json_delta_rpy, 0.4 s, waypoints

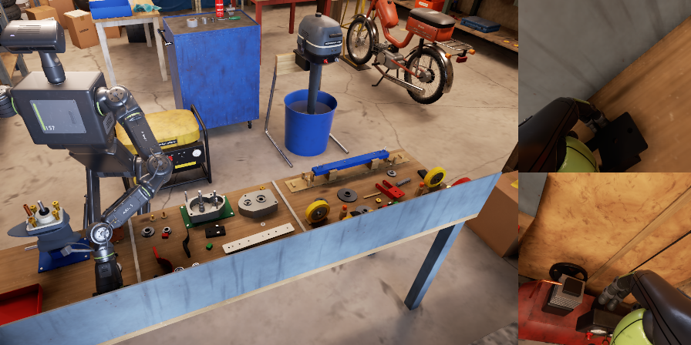R 541 -408 282, -1 0 -100, 100 5 -1, 52, tips 15 14 124, 23 80 125, 6 80 125, -10 40 66, -22 39 60. L 623 249 21, 1 -1 -100, -95 -31 0, 66, tips 15 -6 124, 24 -87 125, 6 -87 125, -10 -40 66, -21 -39 60. Base. Camera 1283 705 1089, -77 3 -64, 2 100 1

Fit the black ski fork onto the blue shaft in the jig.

{"right": {"position": {"x": 0.1, "y": -0.2, "z": -0.1}, "rotation": {"roll": -0.2, "pitch": 0.0, "yaw": 0.1}, "thumb": {"thumb_x": 0.0, "thumb_y": -0.3, "thumb_z": 0.0}, "index": {"index_x": 0.0, "index_y": 0.2, "index_z": 0.0}, "middle": {"middle_x": 0.0, "middle_y": 0.2, "middle_z": 0.0}, "ring": {"ring_x": 0.0, "ring_y": 0.0, "ring_z": 0.2}, "little": {"little_x": 0.6, "little_y": -0.1, "little_z": -0.8}}, "left": {"position": {"x": 0.0, "y": -0.1, "z": 0.6}, "rotation": {"roll": 0.1, "pitch": 0.4, "yaw": 0.1}, "grip": 0.57, "thumb": {"thumb_x": 0.0, "thumb_y": -5.0, "thumb_z": 0.0}, "index": {"index_x": 0.0, "index_y": 5.0, "index_z": 0.0}, "middle": {"middle_x": 0.0, "middle_y": 5.0, "middle_z": 0.0}, "ring": {"ring_x": -0.1, "ring_y": -0.9, "ring_z": -0.4}, "little": {"little_x": -0.3, "little_y": 0.1, "little_z": -0.2}}}
